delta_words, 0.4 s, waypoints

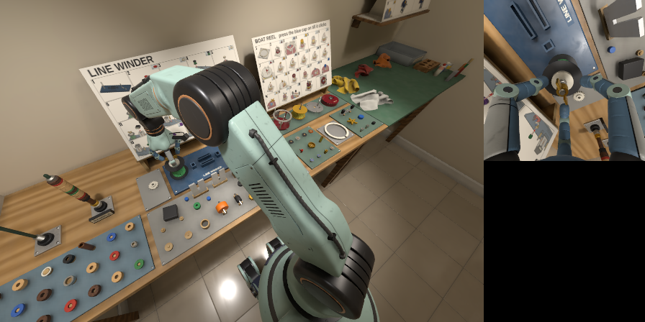R -289 544 421, 0 100 0, -46 0 -89, 57, tips 0 -36 146, 31 18 147, -31 18 147. Base. Camera 669, 0 80 60, 100 0 0

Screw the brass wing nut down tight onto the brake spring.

R left 1 away 3 tipaway 0 close 2t500502500i499499500m501499500 B500500500
